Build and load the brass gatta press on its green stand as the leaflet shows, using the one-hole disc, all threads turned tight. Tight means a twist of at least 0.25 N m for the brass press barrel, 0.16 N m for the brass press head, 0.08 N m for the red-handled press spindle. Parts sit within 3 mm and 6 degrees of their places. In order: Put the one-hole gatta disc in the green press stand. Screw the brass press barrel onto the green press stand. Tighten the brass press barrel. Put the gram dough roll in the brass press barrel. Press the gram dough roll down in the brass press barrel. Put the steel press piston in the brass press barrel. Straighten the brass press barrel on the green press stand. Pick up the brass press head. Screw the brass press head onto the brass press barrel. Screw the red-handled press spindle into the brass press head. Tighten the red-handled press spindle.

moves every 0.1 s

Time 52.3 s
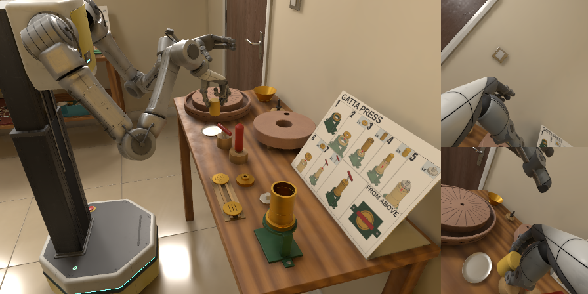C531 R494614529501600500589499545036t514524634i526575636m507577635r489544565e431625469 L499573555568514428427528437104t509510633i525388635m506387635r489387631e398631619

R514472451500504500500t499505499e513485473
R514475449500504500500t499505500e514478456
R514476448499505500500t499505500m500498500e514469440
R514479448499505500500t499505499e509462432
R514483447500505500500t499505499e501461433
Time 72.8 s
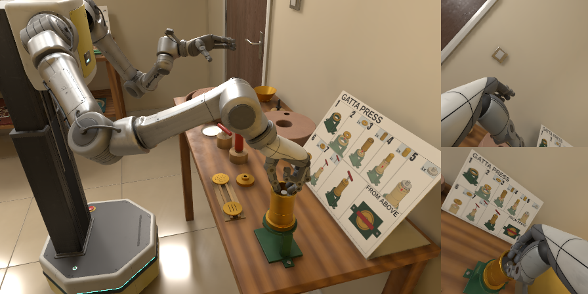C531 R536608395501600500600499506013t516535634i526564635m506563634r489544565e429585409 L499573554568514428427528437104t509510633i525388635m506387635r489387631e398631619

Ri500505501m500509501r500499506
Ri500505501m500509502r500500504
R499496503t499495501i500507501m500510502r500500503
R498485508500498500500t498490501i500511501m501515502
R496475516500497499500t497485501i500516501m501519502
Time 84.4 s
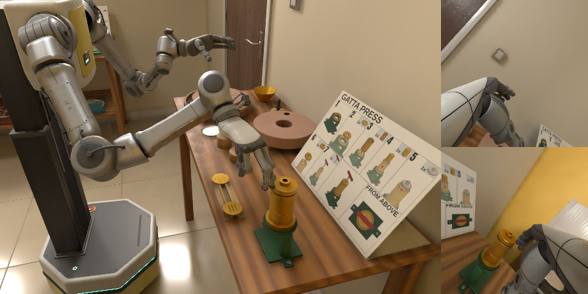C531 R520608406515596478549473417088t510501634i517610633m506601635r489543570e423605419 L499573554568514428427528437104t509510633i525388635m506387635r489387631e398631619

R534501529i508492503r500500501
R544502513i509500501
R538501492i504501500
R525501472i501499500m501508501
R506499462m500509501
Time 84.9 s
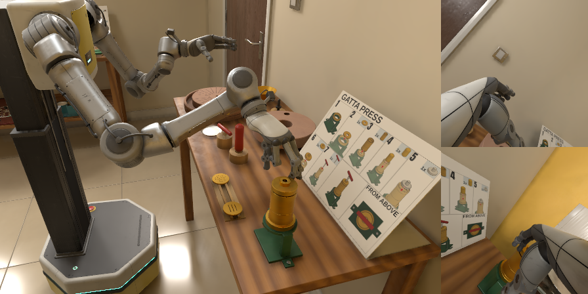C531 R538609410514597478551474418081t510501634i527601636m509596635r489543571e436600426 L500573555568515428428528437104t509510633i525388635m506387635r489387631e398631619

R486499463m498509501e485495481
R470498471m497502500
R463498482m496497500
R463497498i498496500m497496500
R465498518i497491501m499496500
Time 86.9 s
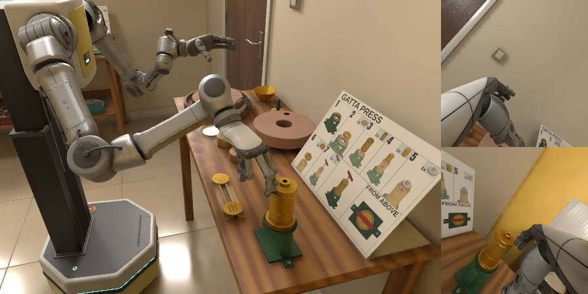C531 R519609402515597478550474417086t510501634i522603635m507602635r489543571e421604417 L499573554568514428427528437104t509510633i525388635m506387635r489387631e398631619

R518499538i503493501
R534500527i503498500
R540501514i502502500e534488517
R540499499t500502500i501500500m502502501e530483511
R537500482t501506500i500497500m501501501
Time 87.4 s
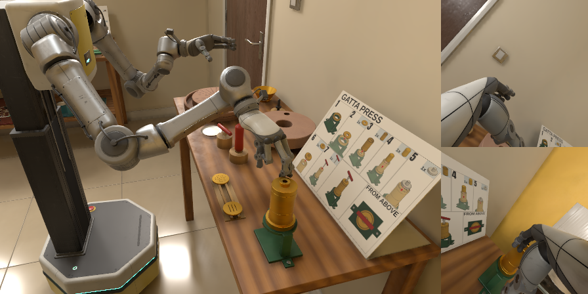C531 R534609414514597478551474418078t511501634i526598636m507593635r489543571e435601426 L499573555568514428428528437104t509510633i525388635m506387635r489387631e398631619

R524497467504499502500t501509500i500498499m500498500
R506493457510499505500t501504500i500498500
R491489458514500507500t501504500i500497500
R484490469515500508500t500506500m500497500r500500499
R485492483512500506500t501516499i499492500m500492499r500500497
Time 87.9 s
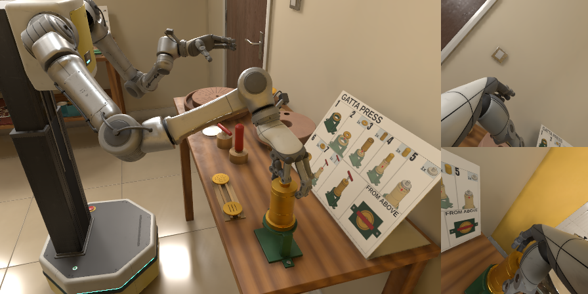C531 R538608396503600495553494415066t512510634i526593636m507591635r489543571e439591422 L499573554568515428427528437104t509510633i525388635m506387635r489387631e398631619

R492495493506500503500t501524497i499488499m500488498
R497498499t499496500i500501500m500503501r500500501
Rt499492500
Rt499491500i501507500m500507501
Rt500499500i500499500m500499500
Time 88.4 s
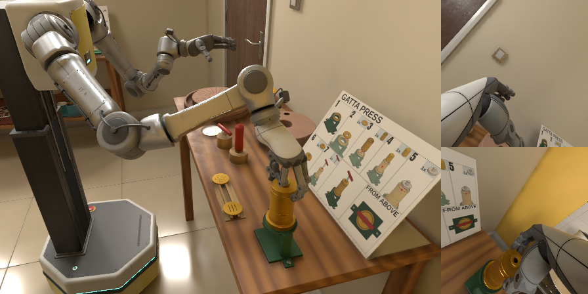C531 R536607394501600500553500415066t512510634i526592636m507592636r489543571e439590421 L499573554568515428427528437104t509510633i525388635m506387635r489387631e398631619

Rt501508500i500494500m500493500
Rt502512500i500490500m500489500
Rt502511500i500489500m500493500
Rt500507499i500499499m500498498r500500499
R500499500t501523496i499493499m499491497r500500497
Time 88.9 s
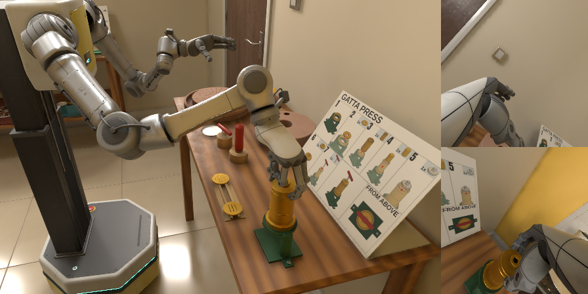C531 R536607394501600500553500415053t513515634i526585636m507585635r489543571e439590421 L499573554568514428427528437104t509510633i525388635m506387635r489387631e398631619

Rt503538490i498485497m499484495
Rt504541488i498483497m499483495r500500497
R499498500500500500500t504543487i498480496m500480494r500500497
Rt504543487r500500497
Rt504542487m500479494r500500497
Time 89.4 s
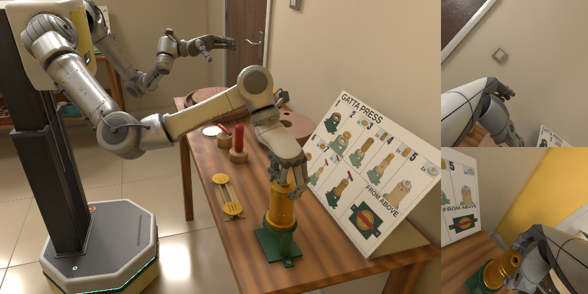C531 R536607394500600501553500415050t513517634i526583635m507583635r489543566e440590421 L499573554568514428427528437104t509510633i525388635m506387635r489387631e398631619

Rt504541488i498481496m499481495r500501497
Rt503538489i498483496m499483495r500501497
R500498501500509500500t503535491i498485497m500484496r500501497
R499498500500519500500t502533492i498486498m500485496r500501498
R499498501500525500500t502532493i498487498r500501498
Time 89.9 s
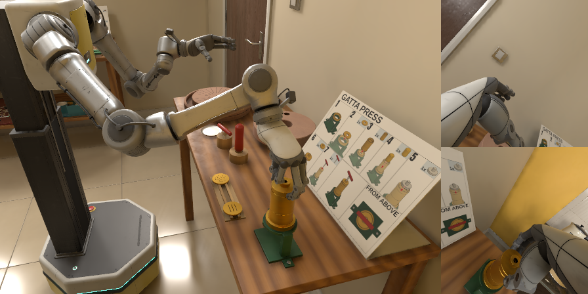C531 R536607394500600501543501410051t513516634i526583635m507583635r489545562e442589423 L499573554568514428428528437104t509510633i525388635m506387635r489387631e398631619

R499498501500526500500t502531493m499486497r500502499
R499498501500527500500t502530493i498488498e522487518
R498498500499527500500t502529494
R497498500499519500500t502530493m499485496
Rt502531493m499484496
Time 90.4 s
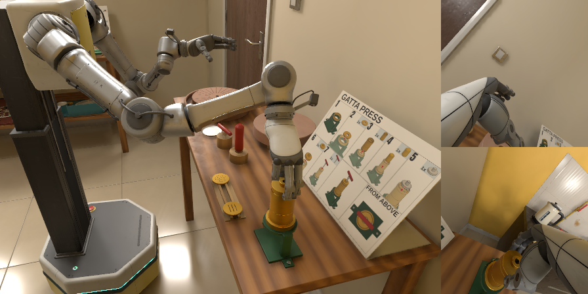C531 R537607394501600500503500400050t513517634i527582635m508585636r489547561e451585431 L500573554568515428428528437104t509510633i525388635m506387635r489387631e398631619

R495498500500504500500t502531493m499483495
Rt502532493i497488498m499482495
Rt502532492m498482495
Rt502532492
Rt503532493
Rt503532492
Rt502527494i497490498m498485496
R496497500t501512499i499496500m500493499
Rt500499500i500501500m501500500
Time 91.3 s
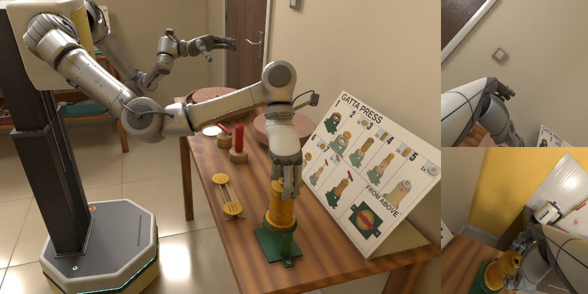C531 R536607394501600500501500400052t513516634i528582636m508585636r489547561e451585432 L499573554568515428427528437104t509510633i525388635m506387635r489387631e398631619

R496497500m501501500
Rm500501500
Rt500501500i499500500m500502500
R499498501t500499500i500502500m500503500
Rt499496500i500507500m500506500r500499502
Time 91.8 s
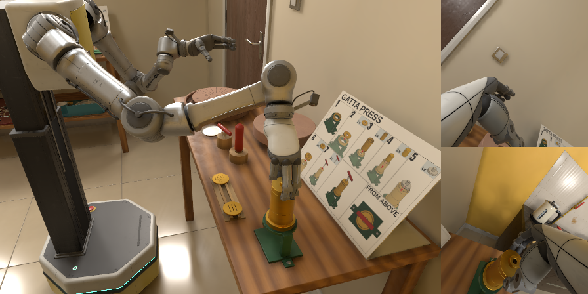C531 R536606394501600500500500400057t512513634i527585636m508588636r489547561e452584432 L499573554568514428427528437104t509510633i525388635m506387635r489387631e398631619

Rt499494500i499509500m499507500r500498505
Rt499496500i499506500m499504500r500499506
Rt500499500i499502500m499500500r500499506
R498497501t500501500i499499500m499498499r500499506
R497484505500498500500t501505500i499495500m500495499
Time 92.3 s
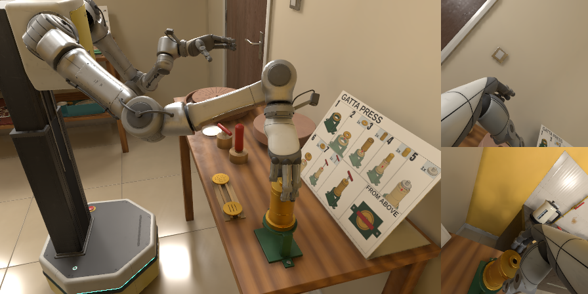C531 R536606394501600500500500400066t512510634i526591636m507591635r489544570e452584432 L499573554568514428427528437104t509510633i525388635m506387635r489387631e398631619

R496469510500495500500t501508500i499492500m500492500r500499503
R494468521499490499500t502510500i500490500m500490500
R490480532498485498500t502511500i500489500m500489500
R488492538497482495500t502510500i500495500m500495500
R488498538496482493500t500503500i500495500m500495500
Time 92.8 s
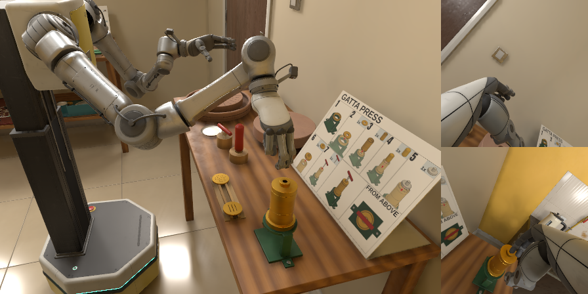C531 R532595408507600497523496403039t514524634i525578636m507579635r489543571e448589430 L499573554568514428427528437104t509510633i525388635m506387635r489387631e398631619

R488501537496483492500t500503500i500496500m500496500e478526495
R488503536495483492500i500498500m500498500
R488504537495483492500t501512497i499494498m500494498r500500498
R488505537495483492500t500501500i500499500m500499500r500500499
R489506537495483492500t500504499i500497499m500498499
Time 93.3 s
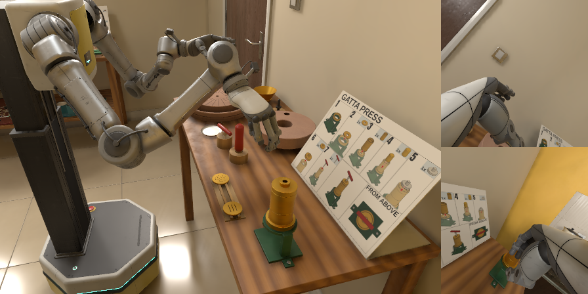C531 R527597425523597492549481415028t515530633i525573635m507573635r489543570e435602427 L499573554568514428427528437104t509510633i525388635m506387635r489387631e398631619

R489506537494483492500t499496501i501502501m500502501r500500501
R488506537494483492500e476516495
R488506536494483492500
R488506536494483493500
R488506538494482494500
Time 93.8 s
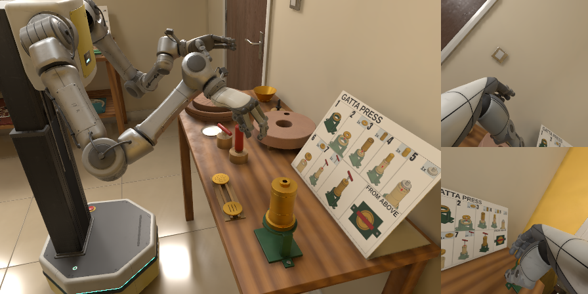C531 R522600444539592490568465436032t515527634i526574635m507575635r489543571e423610425 L499573554568514428427528437104t509510633i525388635m506387635r489387631e398631619

R489506540495482496500e484507496
R489506541495481499500
R488506541495481501500
R488506541496481501500
R489506540496481502500e499499497
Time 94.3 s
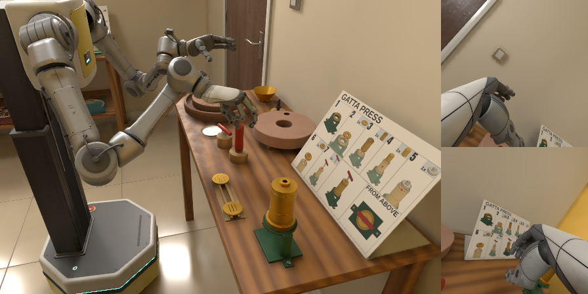C531 R517603463542590495583459462032t515527634i526574635m507575635r489543571e418613423 L499573554568514428427528437104t509510633i525388635m506387635r489387631e398631619

R490505539496481505500e505495497
R491504537497482508500e511492499
R492504536497483509500e515491501
R492504536497483510500
R492504536498483511500
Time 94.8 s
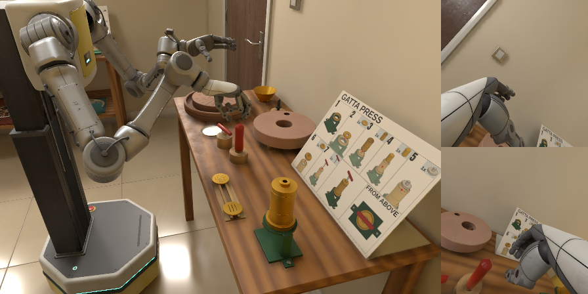C531 R511607484530595501595470495032t515527634i526574635m507575635r489543571e423610423 L499573554568514428428528437104t509510633i525388635m506387635r489387631e398632619

R492503536498483510500
R492504536498482510500
R492505535497482510500
R492507535497483510500
R492512536498483510500
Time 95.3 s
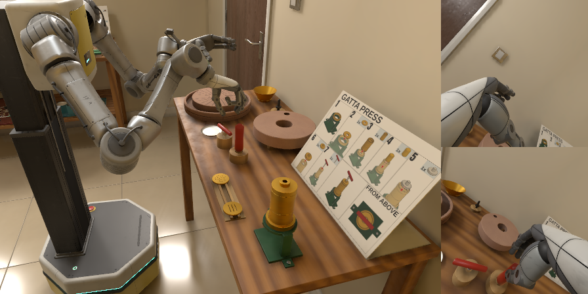C531 R506611502512599502596488526032t515527634i526574635m507575635r489543571e433605428 L499573554568514428428528437104t509510633i525388635m506387635r489387631e398631618

R492518536498483510500
R492522532498484508500
R493524529499486506500
R494520521500490503500
R496514514500493501500
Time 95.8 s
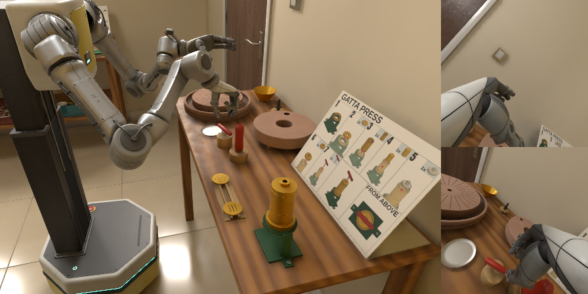C531 R503622516500600500587500549032t515527634i526574635m507575635r489543571e437606434 L499573554568514428428528437104t509510633i525388635m506387635r489387631e398631618

R497507507
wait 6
R499499500
hold
hold
R500511500
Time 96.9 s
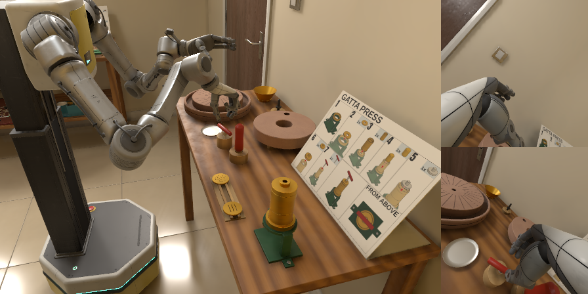C531 R502623517500600500586499550032t515527634i526574635m507575635r489543571e437607435 L499573554568514428427528437104t509510633i525388635m506387635r489387631e398631619

R500523500
R499526500
R499520500t500501500i500498500m500498500
R499516501t501504500i500495500m500495500
R499513501500500500500i500495500
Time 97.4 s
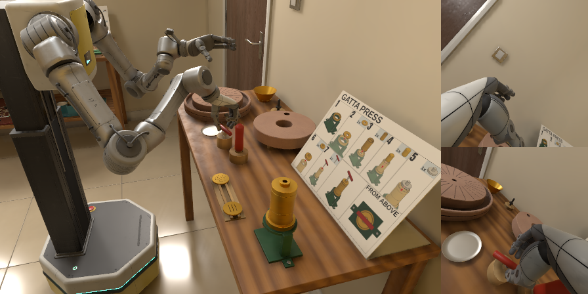C531 R503634516500600500586500550029t515528634i526573636m507573635r489543571e432611435 L499573554568514428427528437104t509510633i525388635m506387635r489387631e398631619

R498508501t501504500i500494500m500495500
Rt500503500i500494500m500495500
R499499500t500503501i500494500m500495500
Rt500503501i500494500m500495500
Rt501504500i500494500m500495500
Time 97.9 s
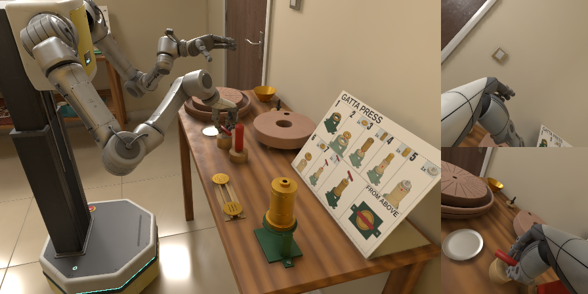C531 R503636517500600500586500550015t516533635i526564636m507565635r489543571e431612435 L499573554568514428427528437104t509510633i525388635m506387635r489387631e398631619

Rt501506500i500494500m500495500
Rt500503499i499498499m500499499
Rt501511497i498495498m500497498r500500499
Rt502519493i498492496m499493496r500500497
Rt503524491i498488495m499490495
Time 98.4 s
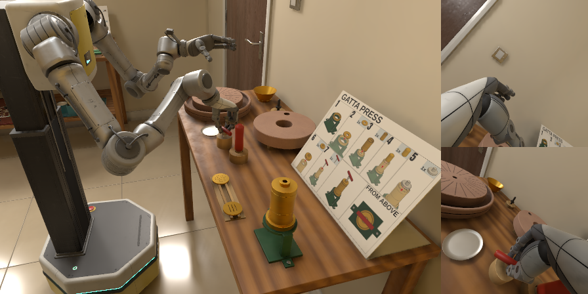C531 R503636517500600500586500550011t516535634i526562636m507563635r489543570e431612435 L499573554568514428427528437104t509510633i525388635m506387635r489387631e398631619

R499496501t502522492r500500497
R499480501t502521493r500500497
R499462500t502521493m499490496r500500497
R500449497t502521493r500500497e521476495
R501445493500501500500t502522493i497488496r500501497e523472493
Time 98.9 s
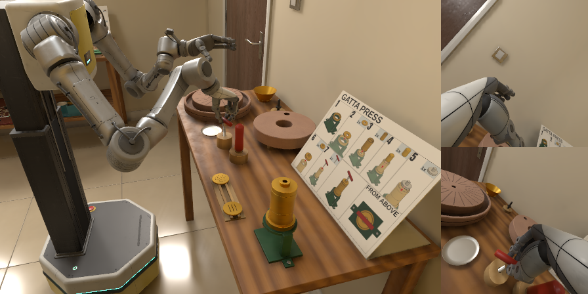C531 R503624516500600500586499550010t516536634i527561635m506563635r489543565e436607434 L499573554568514428427528437104t509510633i525388635m506387635r489387631e398631619

R503444487t502522493r500501497
R504446481t502522493r500501497
R506449474500501501500t502522492r500501498
R507455467500502501500t502522492r500501498
R509468459500503500500t502522492r500501499
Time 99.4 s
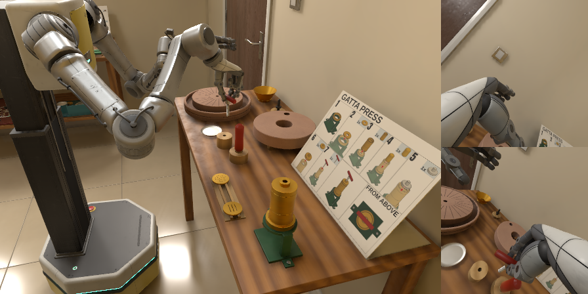C531 R506598505500600500587500548010t516536635i526561636m506563635r489545561e444592427 L499573554568514428427528437104t509510633i525388635m506387635r489387631e398631619

R511480452500503500500t501522492r500501499
R512488447500503500500t501522492
R513490446500503500500t501522492
R513490446499503500500t501522492
R513490447499503500500t501522492
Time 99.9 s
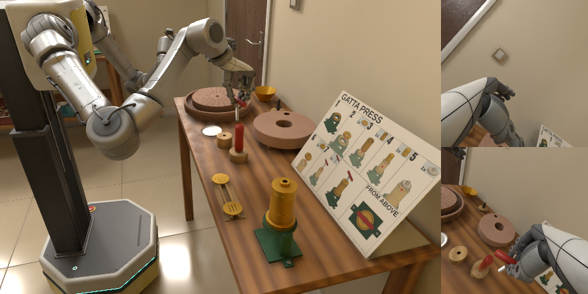C531 R512591481500600501590500544010t516536634i526561636m506563635r489546560e435584413 L499573554568514428427528437104t509510633i525388635m506387635r489387631e398631619

R513490447499504499500t501522492e486490484
R513490447t501521492
R512490447500503500500t501521492
R512490447500504500500t501521492
R513490447499504500500t501522492
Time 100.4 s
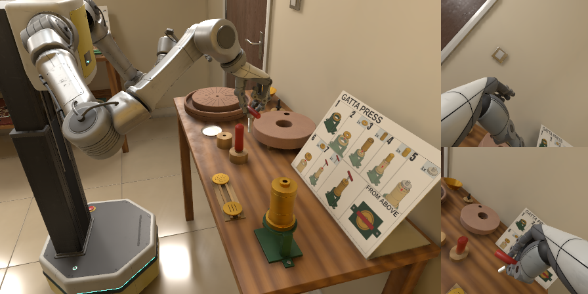C531 R521586450500600501592500539010t516536634i526561636m506562635r489546560e429577405 L499573554568514428427528437104t509510633i525388635m506387635r489387631e398631619

R513490447499503499500t501522492i497488495
R512490447499503499500t501522492
R512490447499503500500t501521492
R513490447499503500500t500522492
R513491447499503499500t500522493
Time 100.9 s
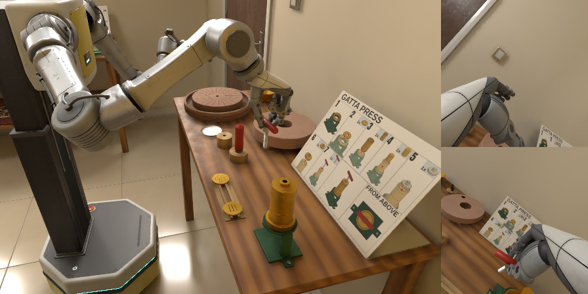C531 R529582422499600501594500534010t516536634i526561636m506562635r489546560e428569401 L499573554568515428427528437104t509510633i525388635m506387635r489387631e398631619

R512494447499504499500t500522493
R511496449t500522493
R510498456499503500500t500522492m500491496
R509499465t500522492
R505502479499502499500t500522492
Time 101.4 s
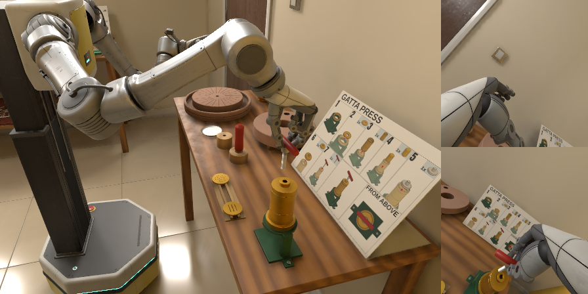C531 R535581397499600501596500529010t516536634i526561636m507562635r489546560e433562403 L499573554568515428428528437104t509510633i525388635m506387635r489387631e398631619

R502504491t500522492
R499504498t500522492
Rt500522492
Rt500522492
Rt500522492
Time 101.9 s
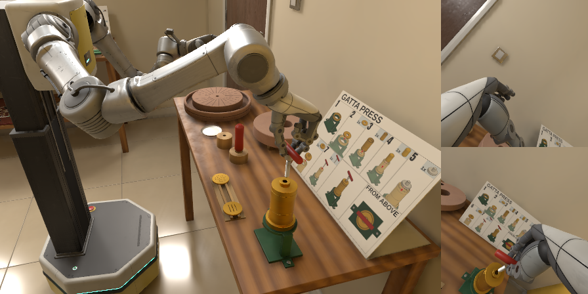C531 R536583394500600500596499528010t516536634i526561636m507562635r489546560e433563403 L499573554568514428427528437104t509510633i525388635m506387635r489387631e398631619

Rt499522492
Rt499522492
Rt499522492
Rt499522492
Rt499522492
Rt499522492
Rt499522492
R498497502t499522492
Rt499522492
Rt499522492
Rt499522492
Rt499522492
R498501501500501501500t499522492
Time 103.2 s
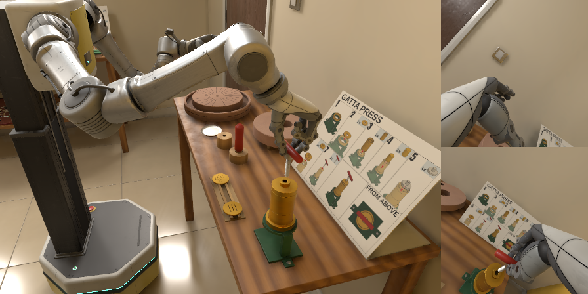C531 R536583394500600500596500528010t516536634i526561636m507562635r489546560e433563403 L499573554568514428427528437104t509510633i525388635m506387635r489387631e398631619

R497506502499504501500t499522492
R497507503498505501500t499522492
Rt498522492
Rt498522492
Rt498522492
Rt498522492
Rt498522492
Rt498521492
Rt498521492
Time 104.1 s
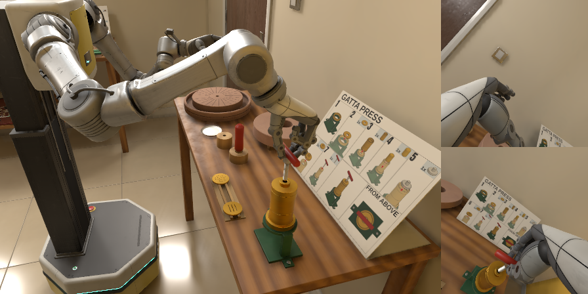C531 R536585395499600499597501524010t516536634i526561636m507562635r489546560e432564403 L499573554568515428427528437104t509510633i525388635m506387635r489387631e398631619

Rt498522492
R499501501t498522492i498489496
R499506500500500501500t498522492
R498510500t498522492
R498510501t498521493
